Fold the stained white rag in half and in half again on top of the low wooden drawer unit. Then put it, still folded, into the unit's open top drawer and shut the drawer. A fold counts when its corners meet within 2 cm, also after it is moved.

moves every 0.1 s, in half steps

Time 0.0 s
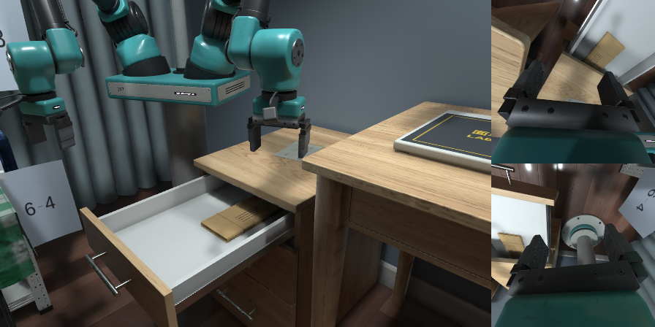C523 R380566444500600501409500542094 L516564413499600500409499542094

hold
L501502503
L505506509501498503500
L512514521502494505500
L519522535503488508500
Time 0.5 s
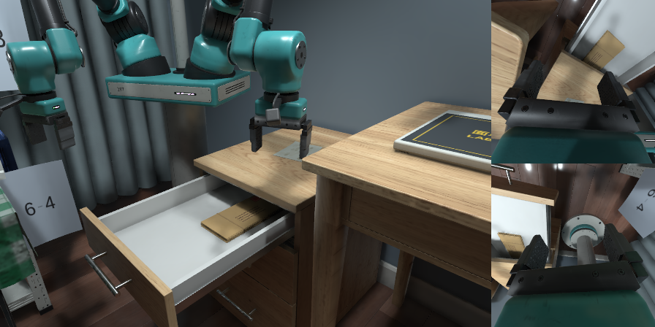C523 R380566444500600501409500542094 L517565415497600500408497540094

L526530549502484510500
L531536562503480512500
L536538576504476515500
L538540585502470514500
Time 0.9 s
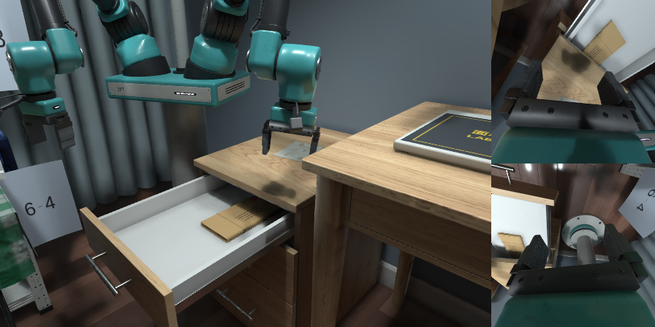C523 R380566444500600501409500542094 L524573428488599502404488526094

L541542593503466512500
L545540604502464510500
L545536608500460509500
L546532613501458507500
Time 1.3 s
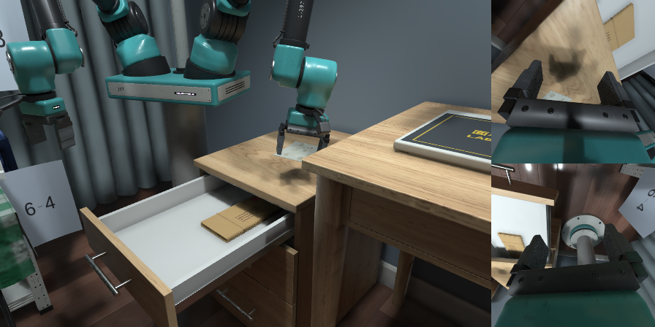C523 R380566444500600501409500542094 L533581451480598498402480498094

L544528616501458503500
L542522620501458498500
L541516619503458493500
L536510619506458492500
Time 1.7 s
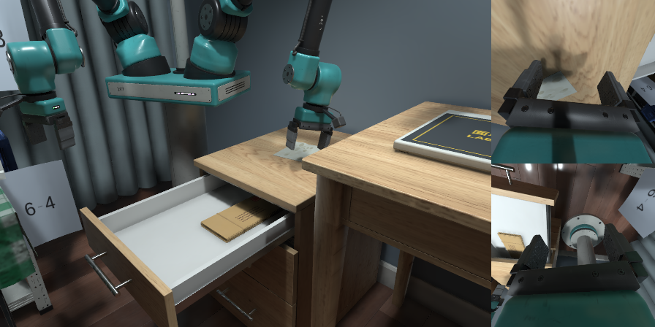C523 R380566444500600501409500542094 L543586477483598492408481467094

L530506614507462490500
L525502610508466488500
L519498599509470489500
L514494590509472489500
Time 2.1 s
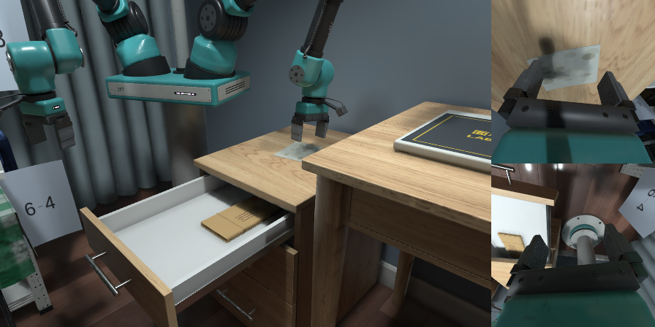C523 R380566444500600501409500542094 L548587501492600494419490442094

L509494572509478489500
L506494560509484491500
L503496541507490494500
L503498523503494497500
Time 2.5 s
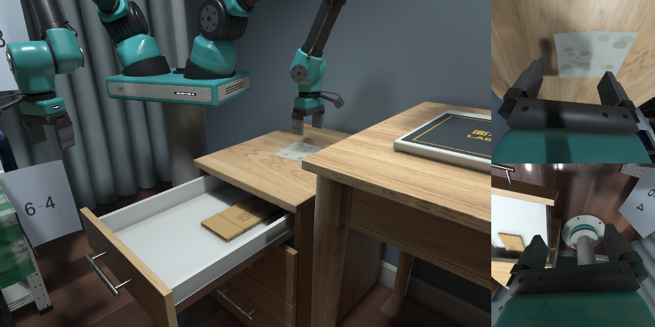C523 R380566444500600501409500542094 L550585513499600499427499432094

L500498509
hold
L500500500
hold
L500502500500498500460
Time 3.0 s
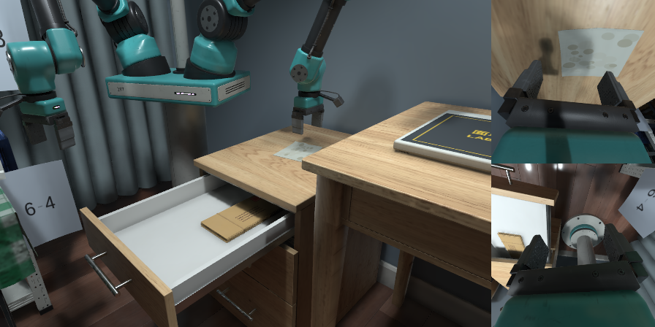C523 R380566444500600501409500542094 L550585515500600500428500431094

L501514503500492500460
L504528506500484500460
L505534509500480500460
L503534508500480500460
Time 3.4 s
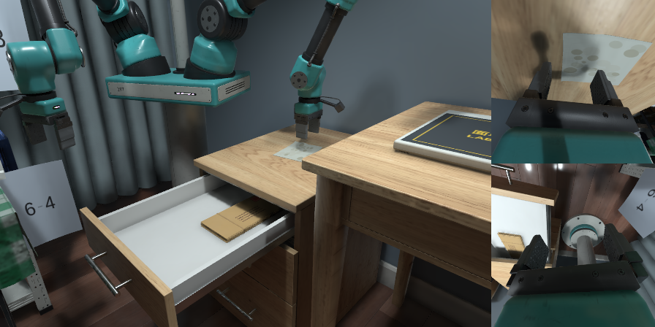C523 R380566444500600501409500542094 L551591517500600500437500423062

L502534505500488500460
L501536503
L500528500
L500520500
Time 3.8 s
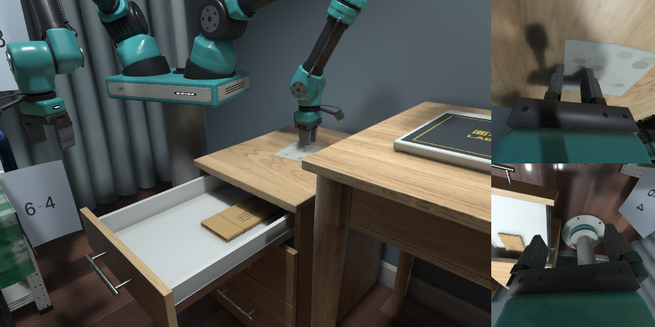C523 R380566444500600501409500542094 L551598517500600500439500420026

L500512500
hold
hold
hold
L497502501
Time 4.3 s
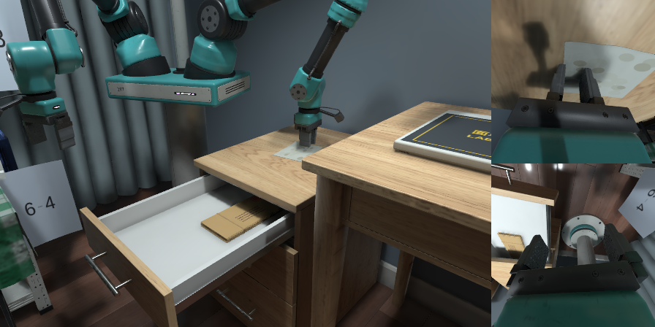C523 R380566444500600501409500542094 L551599517500600500439500421026

L495504502
L495506502
L499508502
L500508500
